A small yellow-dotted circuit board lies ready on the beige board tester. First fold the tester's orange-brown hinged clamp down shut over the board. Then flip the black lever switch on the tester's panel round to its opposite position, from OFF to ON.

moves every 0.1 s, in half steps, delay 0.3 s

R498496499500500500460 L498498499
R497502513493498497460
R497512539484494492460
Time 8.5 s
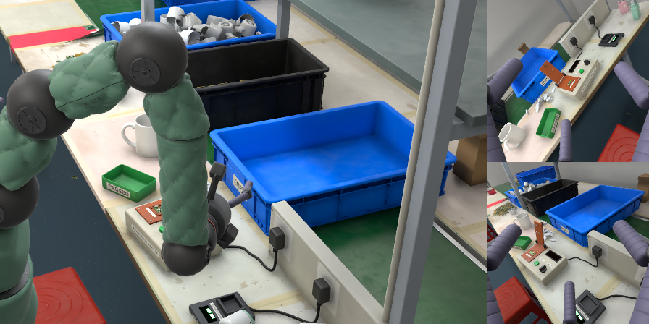C531 R502707574521512597591462484102e477614514 L377718647597514482480513403102e298635615

R495520566473488486500 L497496497
R494522583465486482460
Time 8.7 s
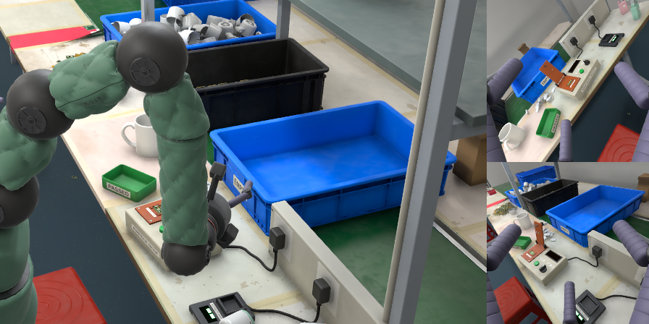C531 R502707575521513597591462485102e476613514 L377718647597515482480512403102e298635615

R492522592462484480460
R491522596461486478469
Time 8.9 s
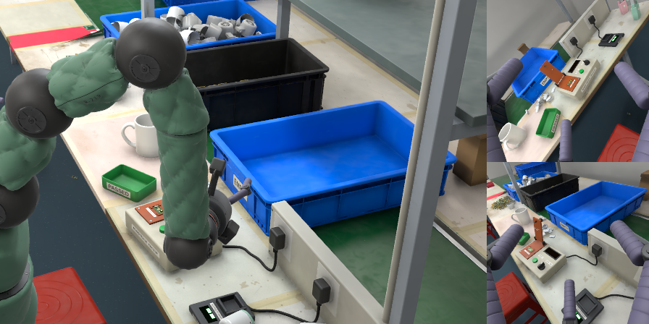C531 R502710580519519596590457491083e475612517 L377718647597515482480512403102e298635615

R490522598461486478500
R488520601461486478500
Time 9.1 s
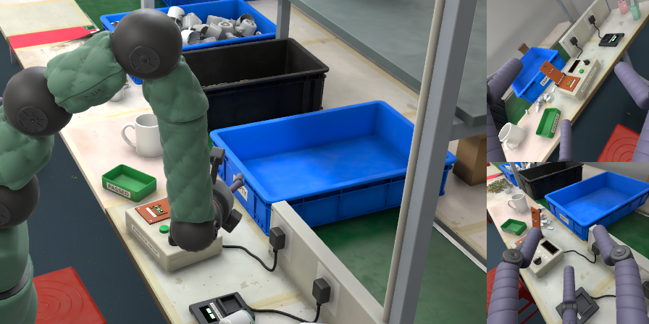C531 R502712589516529594587452500062e473610521 L377718647597515482480512403102e298635615

R486518602461484478500
R482518604461484478500
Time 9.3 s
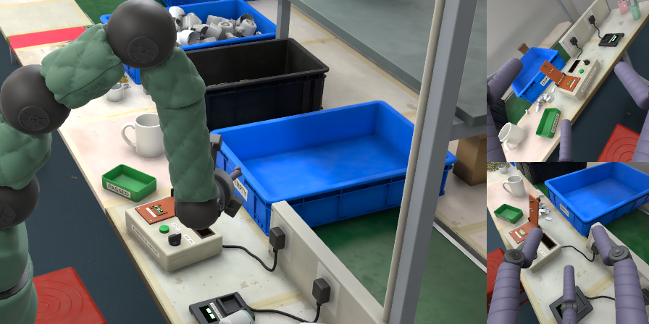C531 R501714598514539591584446510058e471608525 L377718647597515482480512403102e298635614

R481518606461484478500
R480520607462486477500
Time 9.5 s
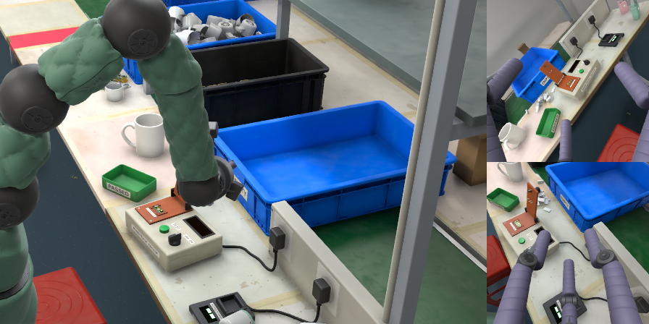C531 R500716607512549586579443521033e469606529 L377718647597515482480512403102e298635614

R479520609461486476500
R476520609461486476500
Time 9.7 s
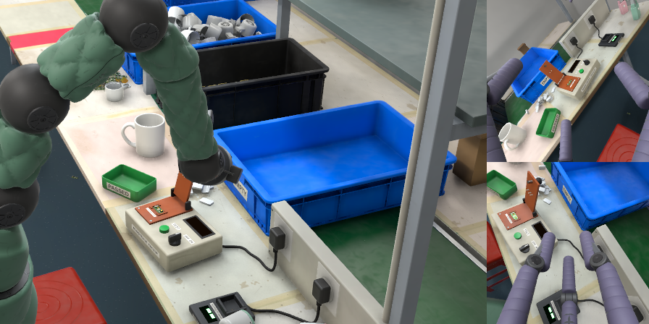C531 R499718617512558580574441532033e468606533 L377718647597515482480512403102e298635614

R472520601464486478500
R471520590470486483500
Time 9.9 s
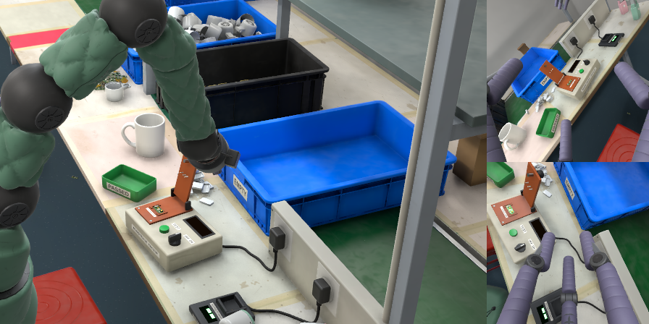C531 R498721627513567573568440542033e467607539 L377718647597515482480512403102e298635614

R470518578473488486500
R467522579471488484500
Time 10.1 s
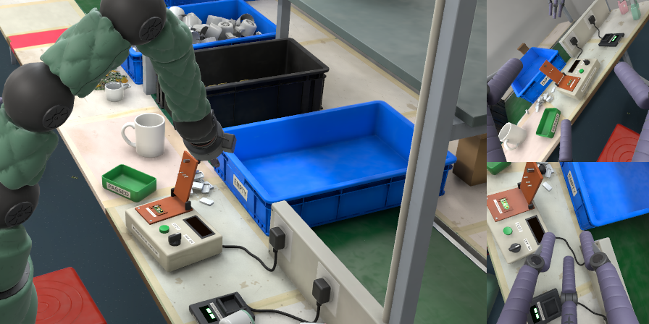C531 R496723637515574565562441552033e466610545 L377718647597515482480512403102e298635614

R459530588468486482500
R456544593465486479500
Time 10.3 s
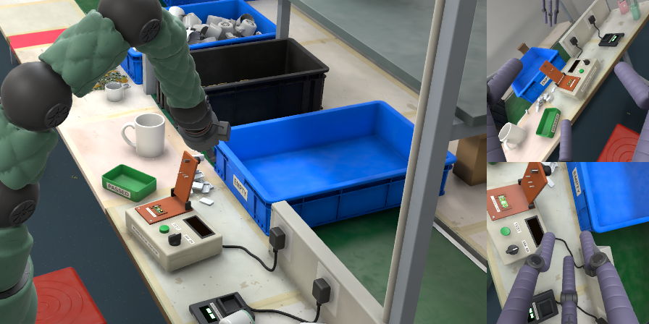C531 R493725645516579559557444560033e463614550 L377718647597515482480512403102e298635614

R461558592464484478500 L500498500
R474564574467486481500
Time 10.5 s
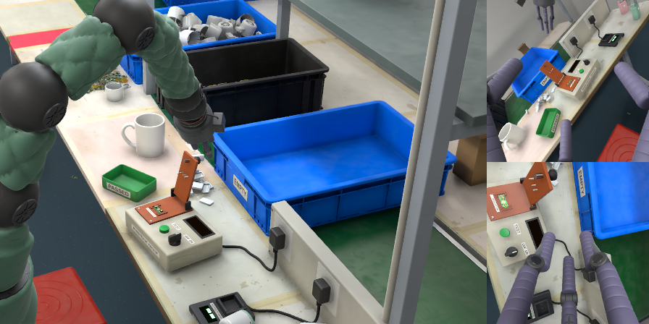C531 R490728652517584552552447568033e460620556 L376718647597515482480513403102e298635614

R488562552473488483500
R499544527482492488500
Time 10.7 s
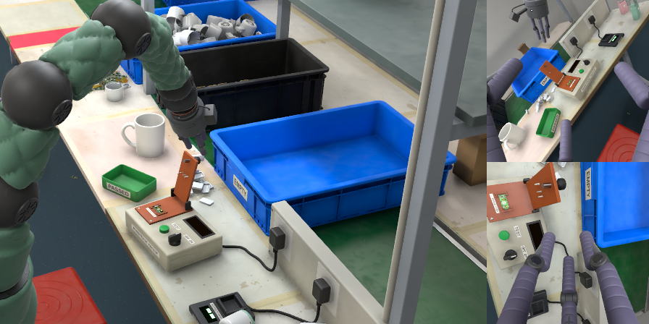C531 R486733661521588543545453576033e458626567 L376718647597515482480512403102e298635614

R501522508
hold
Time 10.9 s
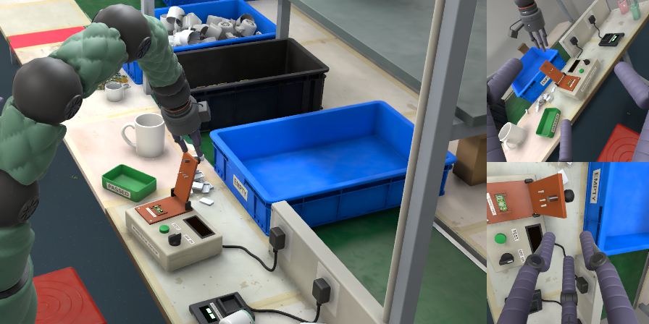C531 R484739667524591535539458582033e457632575 L377718648597515482480512403102e298635614

hold
hold
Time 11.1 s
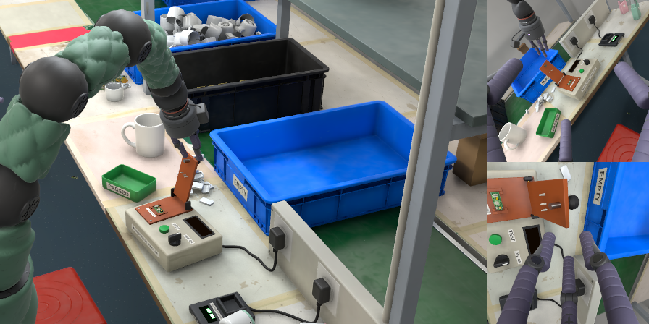C531 R485742668526591531537461584033e457635578 L377718647597515482480512403102e298635614

hold
hold
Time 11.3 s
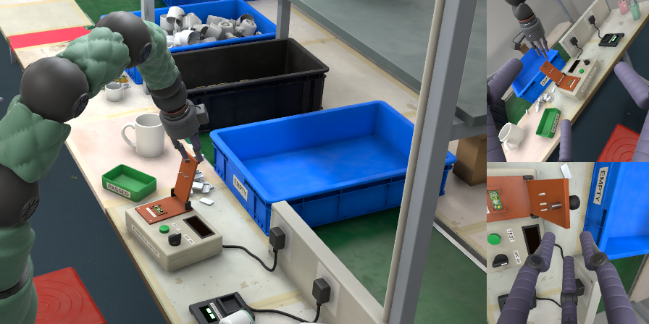C531 R484742668526591532537460584033e457635579 L376718647597515482480513403102e298635614

hold
R501494496
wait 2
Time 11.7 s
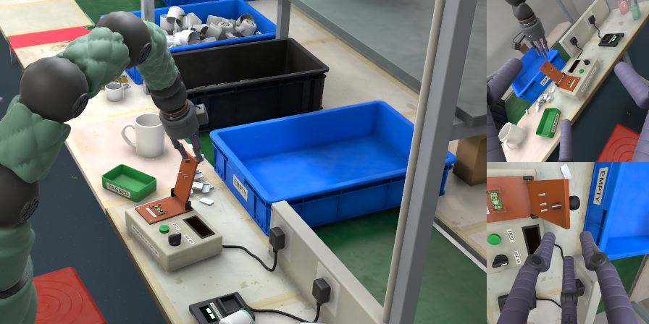C531 R484743668526591532537460584033e457635579 L376718647597515482480512403102e298635614

hold
R502512504
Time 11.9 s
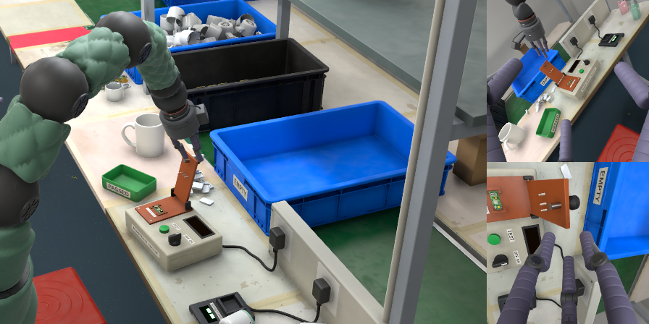C531 R485742668526591532537460584033e457635578 L377718647597515482480512403102e298635614

R504528508
R506542512499500502500
R507544511
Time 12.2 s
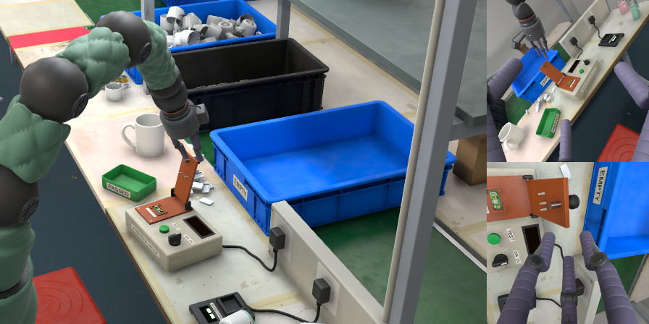C531 R485742668526591532537460584033e457635579 L377718647597515482480512403102e298635614

R505534507
R500524500
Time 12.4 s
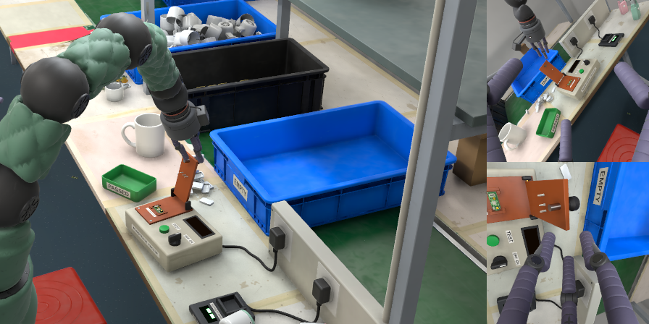C531 R485746669526591531537461584033e458638581 L377718647597515482480513403102e298635614

R488506493503500500500
R475498483
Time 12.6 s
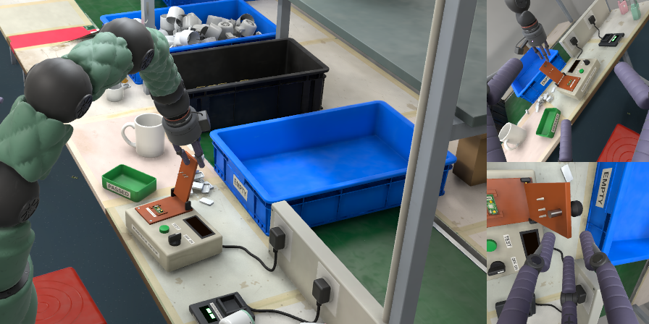C531 R486750670525592531537461585033e458641583 L377718647597515482480512403102e298635614

R465494477
R459496472500500497500
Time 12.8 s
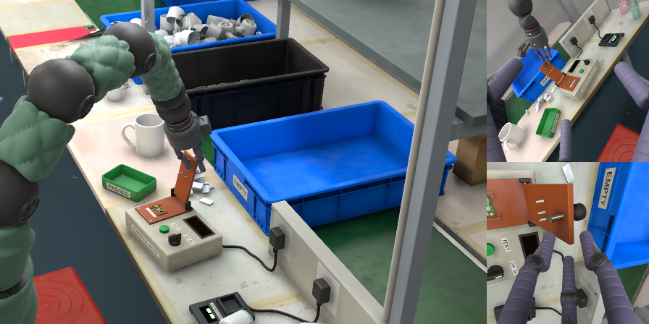C531 R486752671525592531537461584033e458642583 L377718647597515482480512403102e298635614

R451504465499502494500
R446510461498502490500
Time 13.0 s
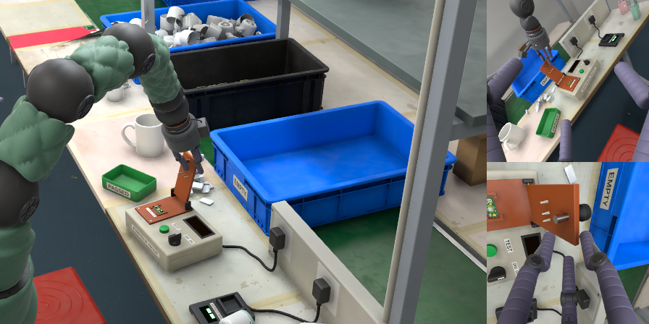C531 R484752669525591532537460584033e457640581 L377718647597515482480512403102e298635614

R445518460497504487500
R448526463497506485500
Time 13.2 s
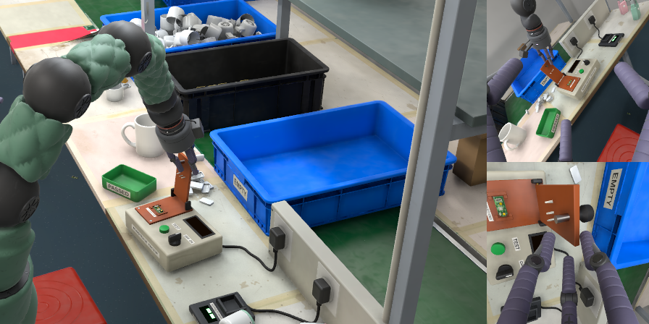C531 R480752667526591532537460584033e455640580 L377718647597515482480512403102e298635614

R450534467498506483500
R453540469500506484500e458540497
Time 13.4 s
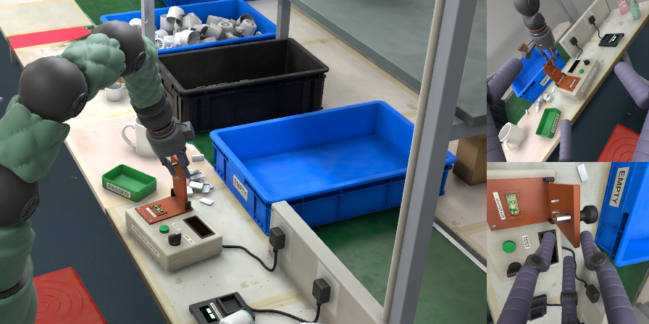C531 R475753663529591531536460584033e452640578 L377718647597515482480512403102e298635614

R457544470500504487500
R463546473502502488500
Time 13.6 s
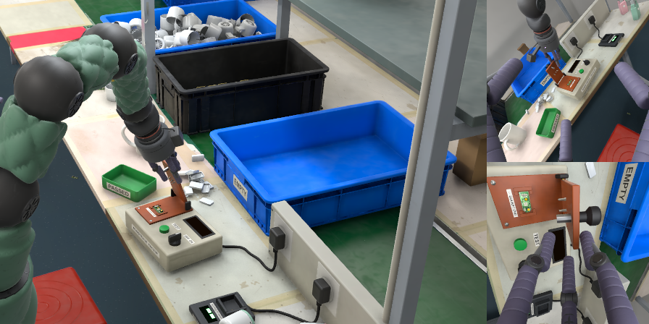C531 R470756660534589530536459584033e448642578 L376718647597514482480512403102e298635614

R471548476
R475548480502500494500
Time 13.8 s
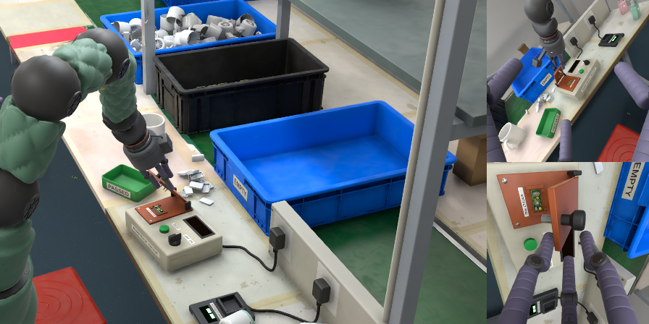C531 R466760658539588529535457583033e445646577 L376718647597514482480512403102e298635614

R483542486
R486538489
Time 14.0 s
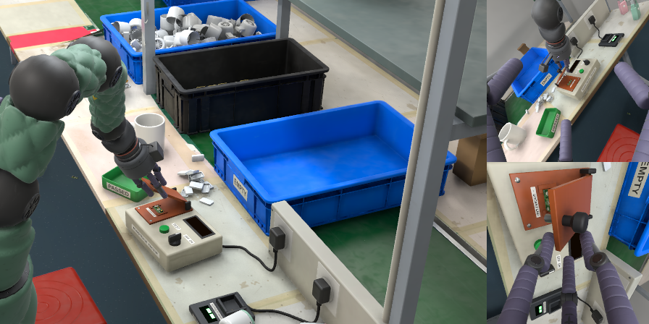C531 R463764656542586529534456583033e442649578 L376718647597515482480512403102e298635614

R489530491
R493522492499500502500
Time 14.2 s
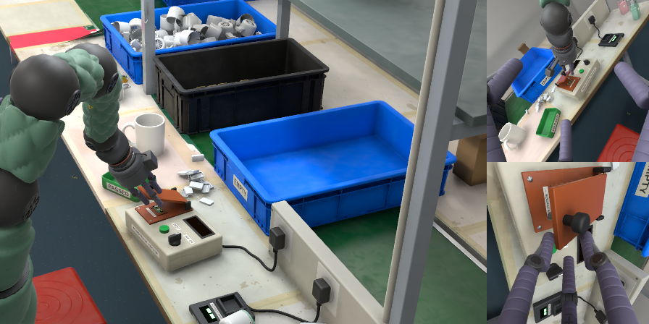C531 R461769654543585529533455583033e441652578 L376718647597515482480512403102e298635614

R492504491493500512500
R493484492484500523500
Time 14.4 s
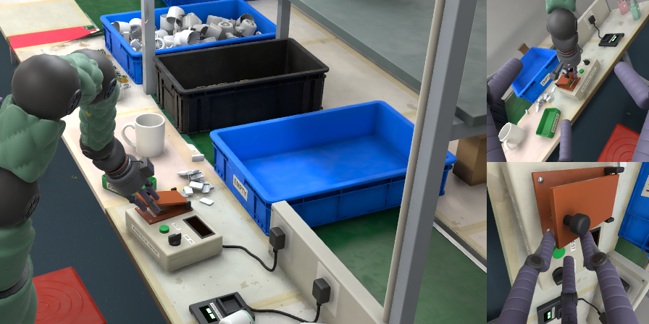C531 R459773653544585529533454583033e441655579 L376718647597515482480512403102e298635614

R500468497478500534500
R506470502475500537467
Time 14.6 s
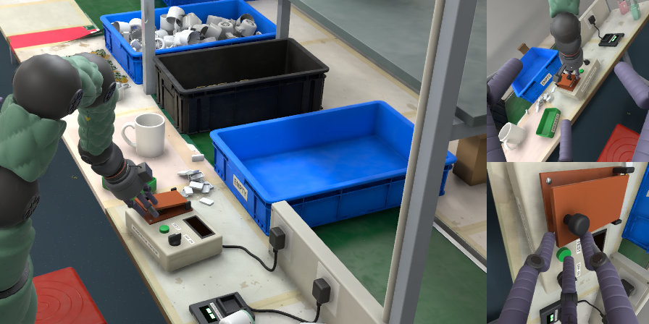C531 R459775653543586529534455583033e441655579 L376718647597515482480512403102e298635614

R510484510481500533500
R511500514484500526500
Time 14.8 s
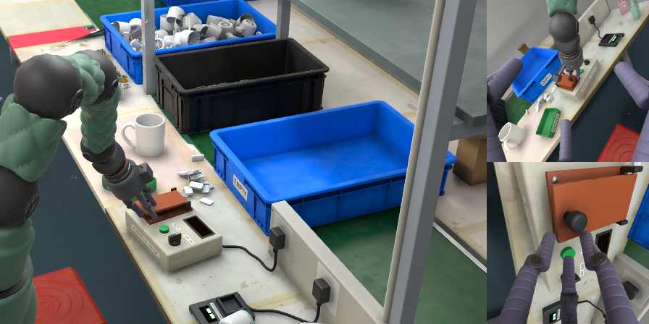C531 R458773652536590524537462585033e444650581 L376718647597514482480513403102e298635614

R508512512490500515500
R502516510
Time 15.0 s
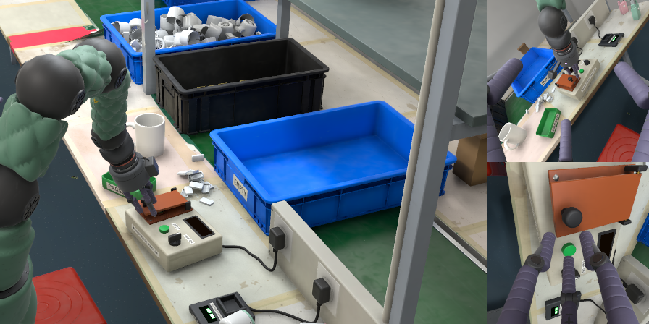C531 R459771653526595517541473587033e448647584 L376718647597514482480513403102e298635614

R497520503
R499520502
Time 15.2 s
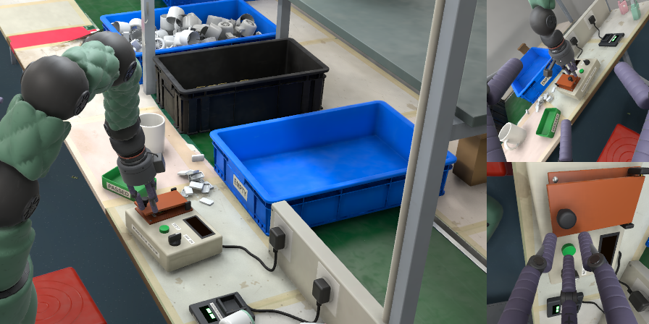C531 R460771654519597513542480588015e451648587 L377718647597515482480512403102e298635614

R500522497
R501524498
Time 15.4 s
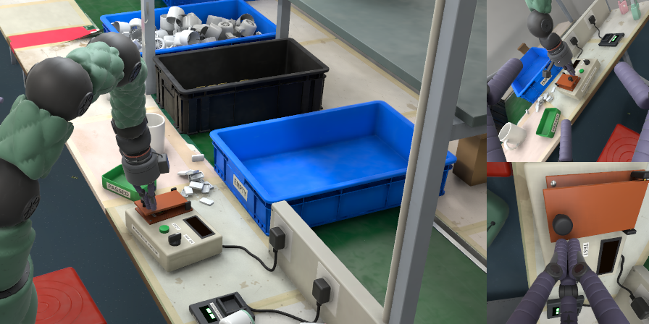C531 R460773655517598511543482589002e451650588 L377718647597515482480512403102e298635614

R500530497
R500536497
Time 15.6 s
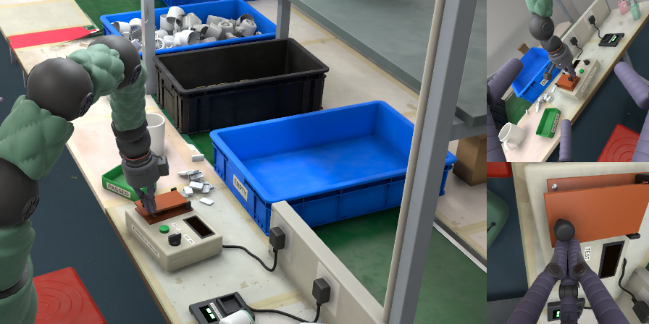C531 R460775656517598512543482589002e451651589 L376718647597515482480513403102e298635614

R500538497
hold
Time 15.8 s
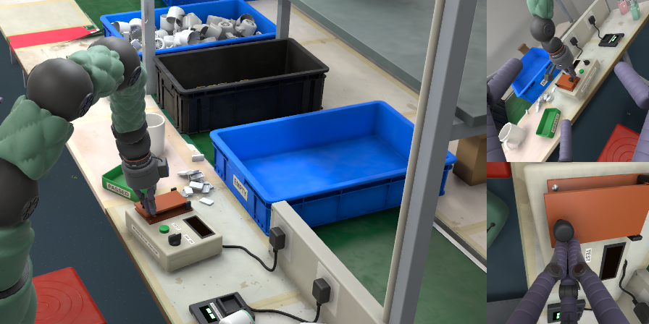C531 R460775656517598512543482589002e451652589 L376718647597514482480513403102e298635615

hold
hold
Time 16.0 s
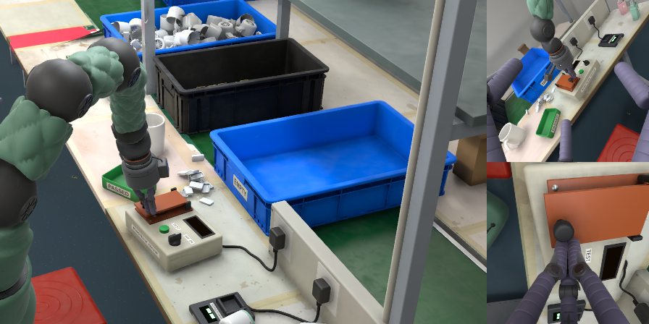C531 R460776656517598512543482589002e451652590 L376718646597514482480513403102e298635615

hold
R500518497500500500532
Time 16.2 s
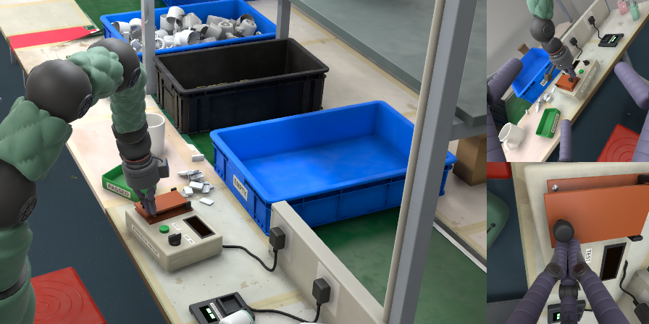C531 R460776656517598512543482589002e451652590 L376718647597514482480513403102e299636615

R502498494
R511482483499500502500e505484484
R521468468496500505500e515474476
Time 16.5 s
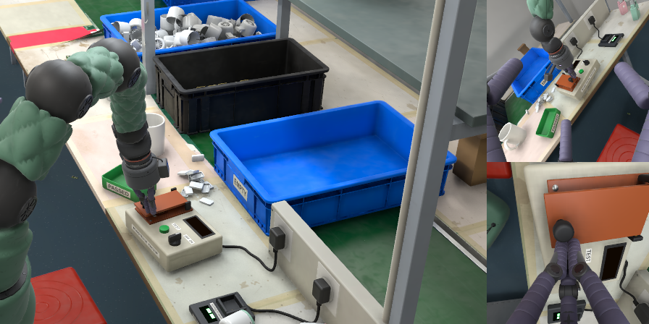C531 R460776656516598512543482589002e452652590 L376718647597514482480513403102e299636615

R537462448493500512500
R545468431488500518500
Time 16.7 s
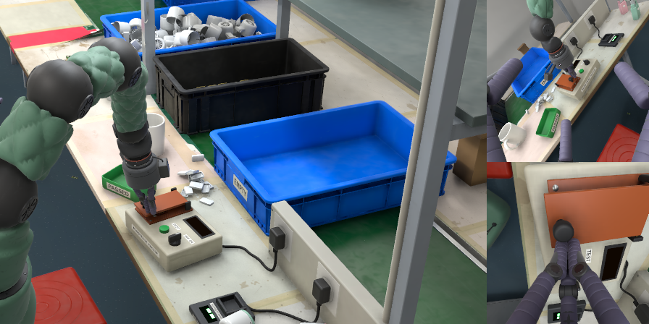C531 R460775656516598511543483589002e452651589 L376718648597515482480512403102e298635615

R551486428486500520500
R549498434486500520500
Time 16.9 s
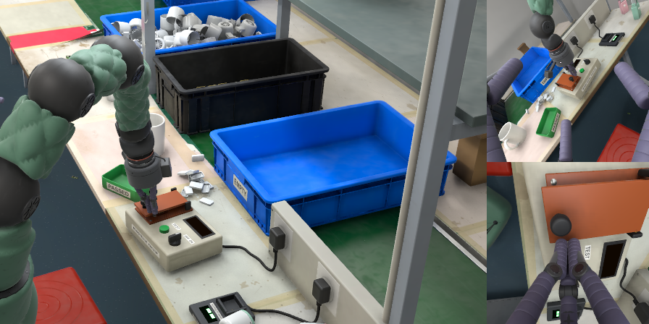C531 R462773653514599510543485589012e454647586 L377718648597514482480512403102e298635614

R541512446491500514500
R531520456494502508500
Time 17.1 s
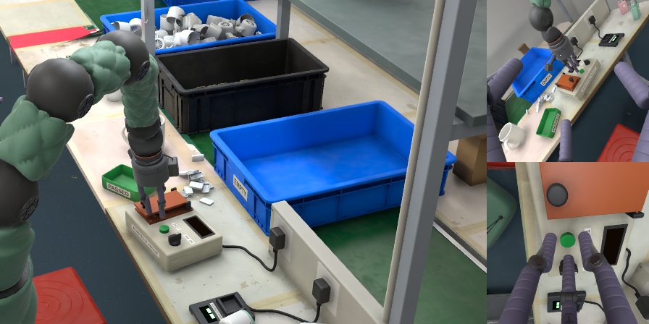C531 R467770646508600506544491590034e459644583 L376718647597514482480513403102e298635614

R520528470
R510532482
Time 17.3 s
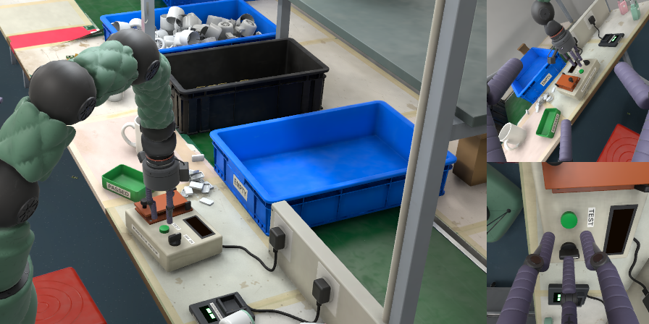C531 R471771641502600502544497590034e463644581 L377718647597515482480512403102e298635614

R503530493
R500526497
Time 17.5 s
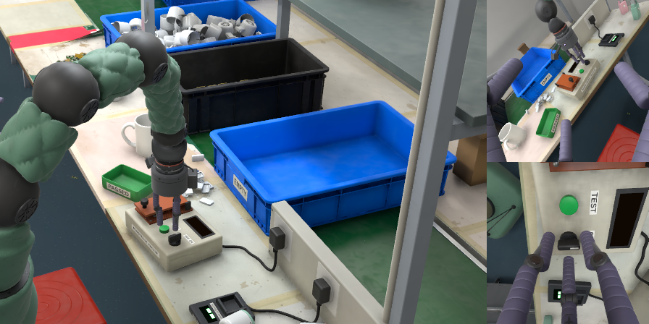C531 R474773637500600500544500590034e465646580 L377718647597515482480512403102e298635614

hold
hold
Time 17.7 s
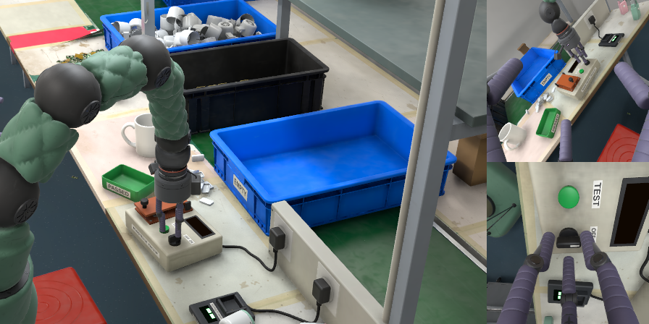C531 R475776636500600500545500590034e466648581 L377718647597515482480513403102e298635614

R500498497
hold
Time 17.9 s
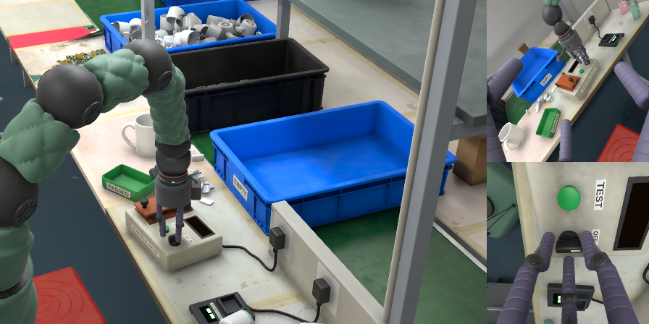C531 R475779636500600500545500589034e466649582 L377718647597515482480512403102e298635614

hold
R500498500500498500500
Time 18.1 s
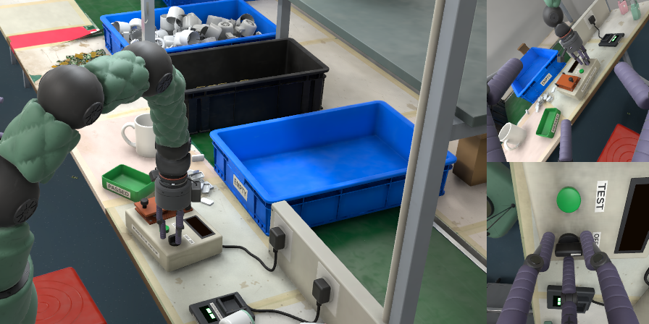C531 R475779636500600500545500589034e466649582 L377718647597515482480513403102e298635614

R501500498500498500466
hold
hold
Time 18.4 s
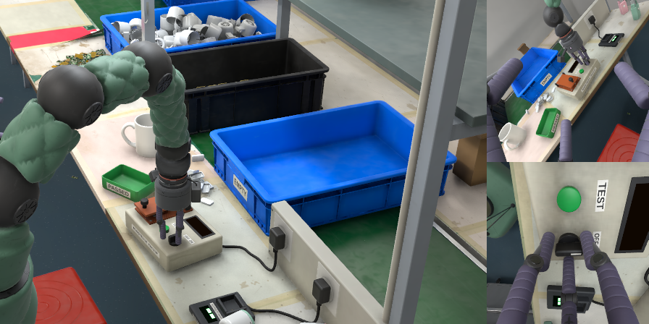C531 R475779636500600500544500590034e466650582 L377718647597515482480512403102e298635614

hold
hold
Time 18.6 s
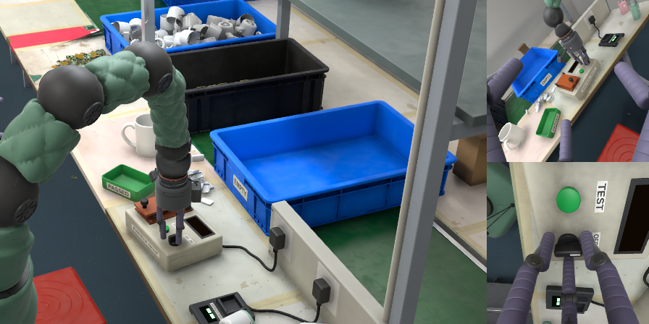C531 R475780636500600500544500590034e466650582 L377718647597515482480512403102e298635614

hold
hold
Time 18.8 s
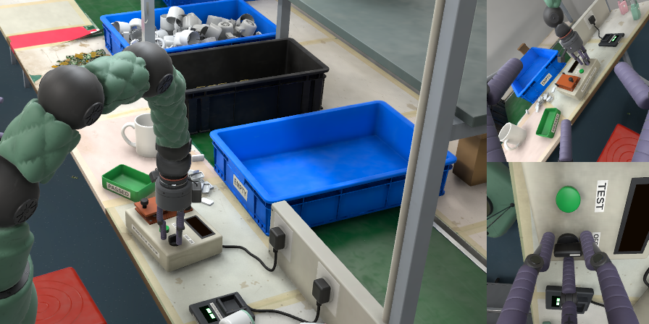C531 R475780636500600500544500590025e466650582 L377718647597515482480512403102e298635614

hold
R500496500500502500500
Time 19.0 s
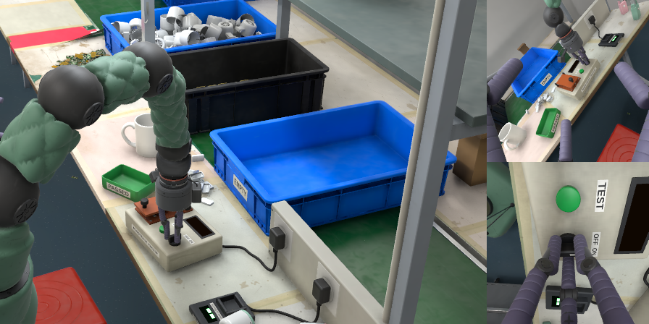C531 R475780636500600500544500590017e466650582 L377718647597515482480512403102e298635614

R500496500500514500500
R500496500500532500500
R500496500500554500500
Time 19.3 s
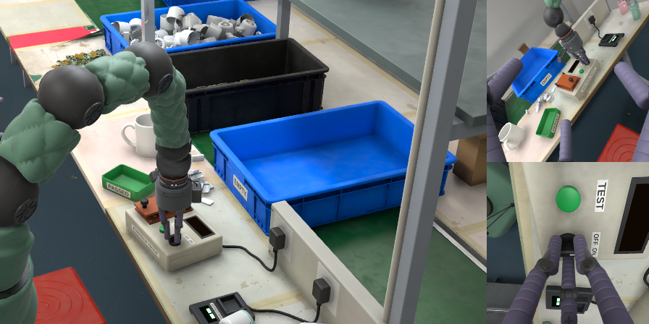C531 R475780636500600500544500590017e466650582 L377718647597515482480512403102e298635614

R503496500500574500500
R503496500500588500500
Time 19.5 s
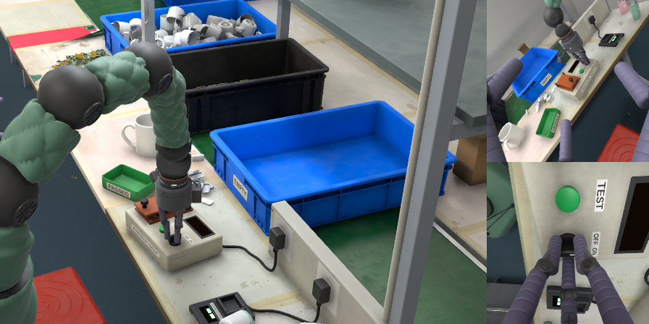C531 R475780636500600500548500588017e466650582 L377718647597515482480513403102e298635614

R503496500500592500500e491514492
R503496500500588500500
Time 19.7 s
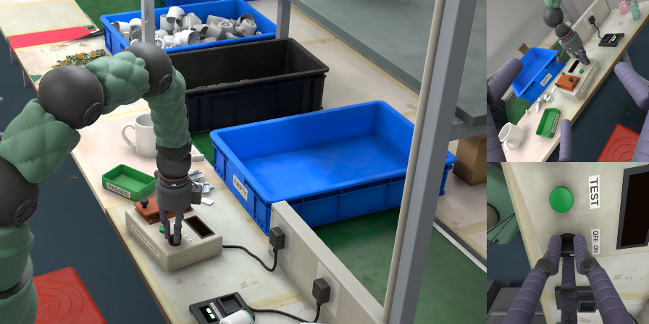C531 R475780636500600500563500578017e466650581 L377718647597515482480512403102e298635614

R501496498501580498500
R501496498501564498500
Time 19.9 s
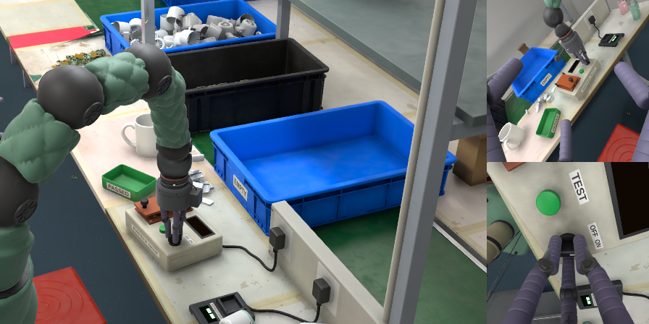C531 R475780636500600500582500557017e465651581 L377718647597515482480512403102e298635614

R501496498501546498500
R501496498500526500500
